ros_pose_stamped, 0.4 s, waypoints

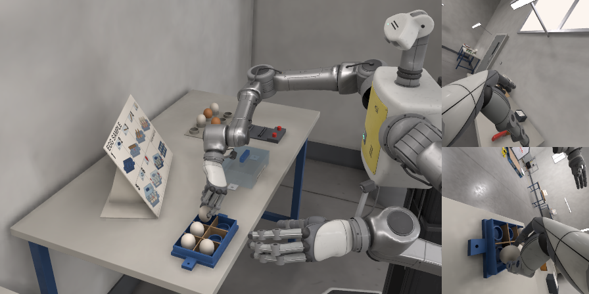R 611 120 69, 37 23 -90, -46 89 3, 21, tips 14 25 134, 17 75 135, 7 48 67, -11 47 60. L 430 578 373, 89 -37 -26, -44 -86 -27, 104, tips 9 10 133, 25 -112 135, 7 -113 135, -11 -113 131. Base. Camera 460 1280 936, 8 -87 -48, -100 -10 1
right_pose: {position: {x: 0.6112, y: 0.1197, z: 0.0695}, orientation: {x: -0.225, y: 0.948, z: 0.069, w: 0.214}}
right_gripper: {position: 0.0208}
right_thumb: {thumb_x: 0.0143, thumb_y: 0.0248, thumb_z: 0.1342}
right_index: {index_x: 0.0170, index_y: 0.0750, index_z: 0.1353}
right_middle: {middle_x: 0.0072, middle_y: 0.0485, middle_z: 0.0675}
right_ring: {ring_x: -0.0110, ring_y: 0.0470, ring_z: 0.0603}
left_pose: {position: {x: 0.4300, y: 0.5780, z: 0.3729}, orientation: {x: 0.750, y: -0.263, z: 0.606, w: 0.033}}
left_gripper: {position: 0.1037}
left_thumb: {thumb_x: 0.0088, thumb_y: 0.0099, thumb_z: 0.1331}
left_index: {index_x: 0.0249, index_y: -0.1125, index_z: 0.1348}
left_middle: {middle_x: 0.0065, middle_y: -0.1126, middle_z: 0.1353}
left_ring: {ring_x: -0.0114, ring_y: -0.1132, ring_z: 0.1313}
base: {forward: 0.0000, left: 0.0000, turn_left: 0.000}

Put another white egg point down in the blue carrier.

right_pose: {position: {x: 0.6100, y: 0.1206, z: 0.0510}, orientation: {x: -0.225, y: 0.948, z: 0.072, w: 0.214}}
right_gripper: {position: 0.0059}
right_thumb: {thumb_x: 0.0153, thumb_y: 0.0382, thumb_z: 0.1309}
right_index: {index_x: 0.0181, index_y: 0.0620, index_z: 0.1321}
right_middle: {middle_x: 0.0072, middle_y: 0.0485, middle_z: 0.0679}
right_ring: {ring_x: -0.0110, ring_y: 0.0464, ring_z: 0.0602}
left_pose: {position: {x: 0.4299, y: 0.5782, z: 0.3728}, orientation: {x: 0.750, y: -0.263, z: 0.606, w: 0.033}}
left_middle: {middle_x: 0.0065, middle_y: -0.1125, middle_z: 0.1353}
base: {forward: 0.0000, left: 0.0001, turn_left: 0.000}
